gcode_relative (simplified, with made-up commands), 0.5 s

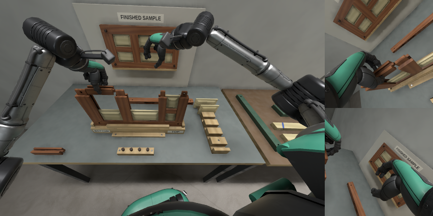R 569 -132 1133, 37 20 -90, 80 42 43, 39, tips 15 20 124, 24 74 125, 7 73 125, -10 40 66, -21 39 60. L 535 92 1055, 1 14 -99, -96 29 4, 21, tips 15 -33 124, 23 -69 125, 3 -69 122, -10 -40 66, -22 -39 60. Base. Head -18 41. Camera 122 -26 1325, 65 -23 -72, -31 -95 3

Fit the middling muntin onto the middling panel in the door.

T2 G91 G1 X-0.3 Y0.2 Z-25.1 A0.0 B0.0 C0.0 S6.4
